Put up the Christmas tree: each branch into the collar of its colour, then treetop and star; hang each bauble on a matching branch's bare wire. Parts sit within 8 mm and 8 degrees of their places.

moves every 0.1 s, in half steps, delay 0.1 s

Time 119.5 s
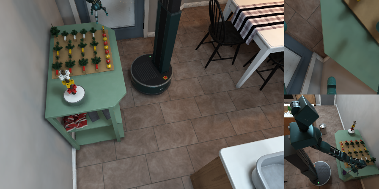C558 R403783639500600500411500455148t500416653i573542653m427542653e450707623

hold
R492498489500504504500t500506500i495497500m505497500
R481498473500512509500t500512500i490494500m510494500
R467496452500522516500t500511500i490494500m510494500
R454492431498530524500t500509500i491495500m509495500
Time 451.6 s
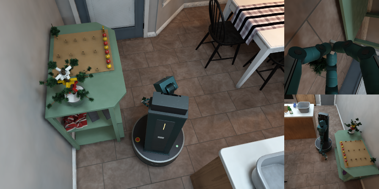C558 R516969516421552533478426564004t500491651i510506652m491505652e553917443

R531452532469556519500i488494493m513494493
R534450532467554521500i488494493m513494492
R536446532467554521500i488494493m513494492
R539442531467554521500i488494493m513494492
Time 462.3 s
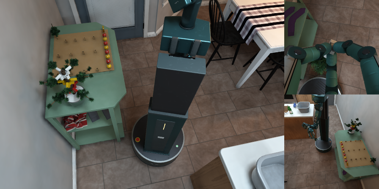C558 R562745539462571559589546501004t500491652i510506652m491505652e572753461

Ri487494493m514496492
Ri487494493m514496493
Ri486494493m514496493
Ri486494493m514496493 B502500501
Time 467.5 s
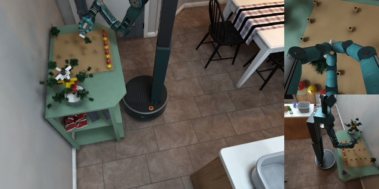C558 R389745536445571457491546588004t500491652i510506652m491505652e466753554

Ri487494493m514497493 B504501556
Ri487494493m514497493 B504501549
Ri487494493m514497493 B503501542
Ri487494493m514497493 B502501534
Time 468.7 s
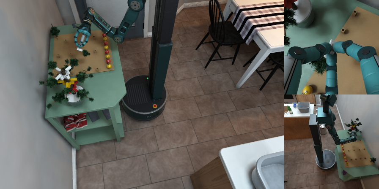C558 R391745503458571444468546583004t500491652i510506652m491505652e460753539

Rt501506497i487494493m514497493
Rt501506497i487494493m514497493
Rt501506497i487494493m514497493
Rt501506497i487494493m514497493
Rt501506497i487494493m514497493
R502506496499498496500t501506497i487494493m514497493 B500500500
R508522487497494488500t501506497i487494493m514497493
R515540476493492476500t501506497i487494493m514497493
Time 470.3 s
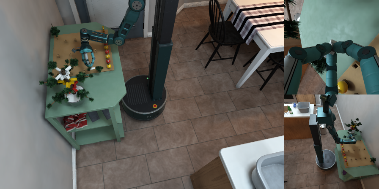C558 R407778482520572433495569572004t500491652i510506652m491505652e461753533

R541570454502496467500t501509495i483492490m519495489
R537562459504496473500t501509495i483492490m519495489
R526546471504498481500t501509495i483492490m519495489
R515528483502500489500t501509495i483492490m519495489
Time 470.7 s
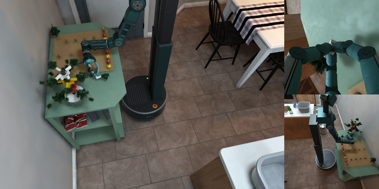C558 R416792473539565435508567573004t500492651i510506652m491505652e460753529

R507512493t501507496i484493491m517495490
Rt501505498i487495494m514497493
Rt501505498i487494493m514497493
Ri486494493m514497493
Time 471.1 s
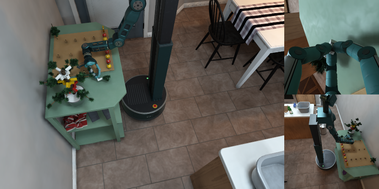C558 R418795471541565436511567574004t500491652i510506652m491505652e459752528

R501504502i486494492m514497493
R501514502t501506497i486494492m514497493
R501520502499502498500t501506497i486494493m514497493
R498520501t501506497i487494493m514497493
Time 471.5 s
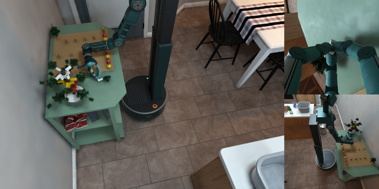C558 R418797471541565436511567574004t500491652i510506652m491505652e459752528

R498518501t501506497i487494493m514497493
R498514501t501506497i486494492m514497493
R500508500499500498500t500503498i492496496m509498496
R500504500t500501500i498499500m502500500
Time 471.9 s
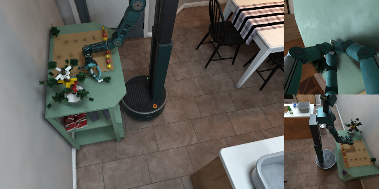C558 R418800472541564435512567573004t500491652i510506652m491505652e458752528

Rt500499500i501500500m499500500
Rt500498500i501501500m499501500
Rt500498500i502501499m498501499
Rt500497500i502501499m498501499
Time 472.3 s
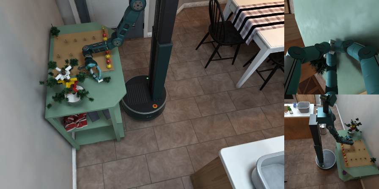C558 R418800472541563435512567573008t500489652i512507652m489506653e457751528

Rt500494500i505503500m495503500
Rt500494500i504502500
Ri502501500
hold
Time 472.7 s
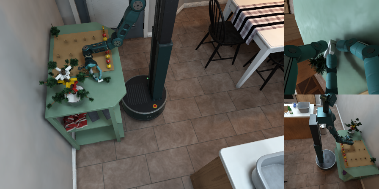C558 R418800472541563435512567573019t500483652i516509652m485509653e457751528

R499496503i500500501
R494490509
R489484517
R484478523
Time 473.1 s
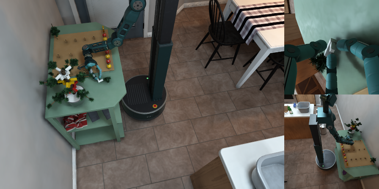C558 R417799473541563435512567573020t500482652i516509653m484509653e457751529

R483476525
R485476524
R489480519
R495490511
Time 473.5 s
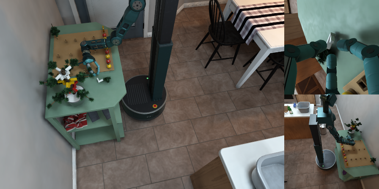C558 R414794478541563435512567573020t500482652i516509653m484509653e455751531

hold
hold
R502494503513498498500t500498500i501501500m499501500
R506490508527496497500t500493500i506503500m494504500
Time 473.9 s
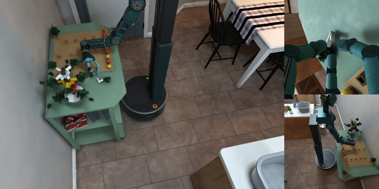C558 R413793479542564435512566574020t500482652i516509653m484509653e455750531

R510486512539494501500t500492500i506504500m493504500
R514482514549494506500
R514478514552498514500
R514478514552500521500
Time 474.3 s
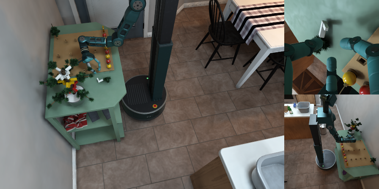C558 R416790483541582461508540591035t500474652i522513653m478513653e458752529

R515476516549500530500
R514476514545498540500
R515478512541490547500
R514482510536480551500
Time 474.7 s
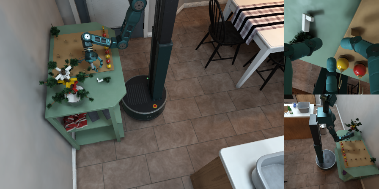C558 R418786487518598494502506600036t500474652i522513653m477513653e466755525

R512486507530470549500
R509492503526462547500
R506494501523456542500
R502496499523452538500
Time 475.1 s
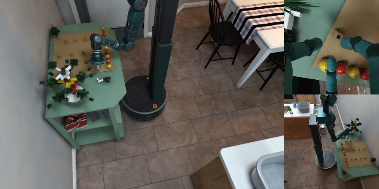C558 R420783489479597515480481596036t500474652i522513653m477513653e477758523

R501498494523448535500
R501500490524446532500
R498498487523446528500
R499498484525444527500
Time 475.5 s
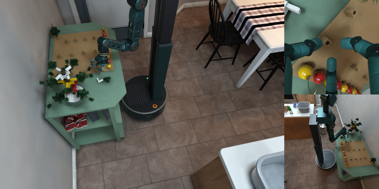C558 R419782487449584517453456577036t500474652i522513653m477513653e485760525

R501498483527444526500
R501498483527444523500
R501498483529446522500
R500498481530446521500
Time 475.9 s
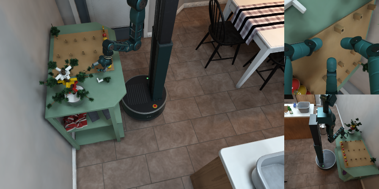C558 R418781483429570506438434542036t500474652i523513653m477513653e490760527

R501496483533446521500
R502496484535446520500
R502496484537448519500
R501496487539450520500
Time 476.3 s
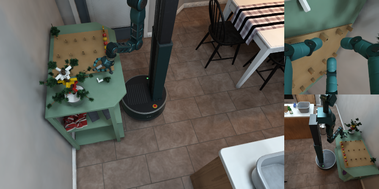C558 R418780479419558491442419497036t500474652i523513653m477513653e493760529

R502496489543452517500
R503498491544454516500
R502500492548456514500
R504500495549458513500
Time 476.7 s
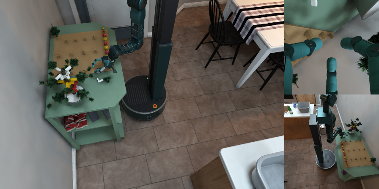C558 R419779477417552479462421452036t500474652i522513653m477513653e494760530

R505500497551460512500
R506504501553462511500
R507504500554464510500
R508504502557466510500
